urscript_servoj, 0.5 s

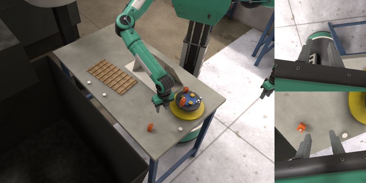R joints 75 9 -105 69 -98 69 15, 624 11 1013, -1 1 -100, -76 65 1, 40. L joints -4 99 -52 121 61 -39 -90, 270 516 1006, 0 0 -100, 75 -66 0, 35. Torso joints 908. Base. Camera 1337 211 2023, -58 -29 -76, -44 90 -1
servoj([1.3053, 0.1566, -1.8265, 1.2086, -1.7129, 1.2007, 0.2537]) # right
rq_move(162) # right
servoj([-0.0766, 1.7205, -0.9025, 2.1138, 1.0710, -0.6762, -1.5680]) # left
rq_move(173) # left
set_torso([0.908])
set_base([0.000, 0.000, 0.0000])

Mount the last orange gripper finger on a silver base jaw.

servoj([1.2799, 0.1505, -1.8013, 1.1087, -1.7126, 1.1923, 0.5420]) # right
set_base([0.000, 0.000, -0.0002])
